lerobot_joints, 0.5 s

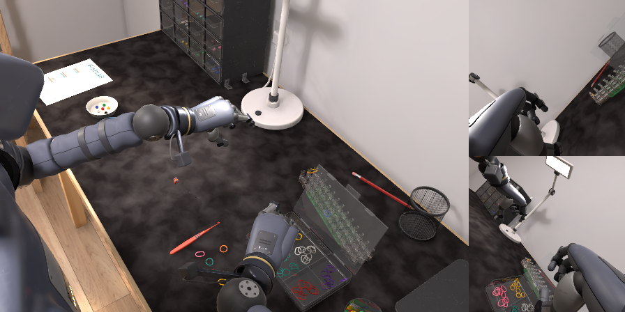R joints 55 41 -86 126 -15 -51 72, 499 1 126, 56 30 -77, 59 51 62, 18, tips 17 24 107, 17 70 108, 7 43 75, -10 40 66, -21 39 59. L joints 11 39 -14 117 11 -45 21, 598 270 132, 61 5 -79, -78 22 -59, 38, tips 15 -10 124, 16 -84 125, 6 -44 75, -10 -40 66, -21 -39 59. Torso joints 616. Camera 108 -390 850, 43 58 -69, 83 -55 5
{"right_j1.pos": 54.9, "right_j2.pos": 41.4, "right_j3.pos": -85.9, "right_j4.pos": 125.6, "right_j5.pos": -14.8, "right_j6.pos": -50.8, "right_j7.pos": 72.5, "right_grip.pos": 18, "right_thumb_x.pos": 16.6, "right_thumb_y.pos": 24.1, "right_thumb_z.pos": 106.7, "right_index_x.pos": 16.7, "right_index_y.pos": 70.3, "right_index_z.pos": 108.2, "right_middle_x.pos": 6.6, "right_middle_y.pos": 43.3, "right_middle_z.pos": 74.6, "right_ring_x.pos": -10.0, "right_ring_y.pos": 40.1, "right_ring_z.pos": 66.0, "right_little_x.pos": -21.3, "right_little_y.pos": 39.4, "right_little_z.pos": 59.3, "left_j1.pos": 10.7, "left_j2.pos": 38.5, "left_j3.pos": -13.7, "left_j4.pos": 116.9, "left_j5.pos": 10.8, "left_j6.pos": -44.6, "left_j7.pos": 20.9, "left_grip.pos": 40, "left_thumb_x.pos": 15.2, "left_thumb_y.pos": -10.1, "left_thumb_z.pos": 124.2, "left_index_x.pos": 15.6, "left_index_y.pos": -83.5, "left_index_z.pos": 125.5, "left_middle_x.pos": 6.0, "left_middle_y.pos": -43.5, "left_middle_z.pos": 74.7, "left_ring_x.pos": -9.8, "left_ring_y.pos": -39.8, "left_ring_z.pos": 66.4, "left_little_x.pos": -21.4, "left_little_y.pos": -39.1, "left_little_z.pos": 59.3, "t1.pos": 616.2}

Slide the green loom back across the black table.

{"done": true}
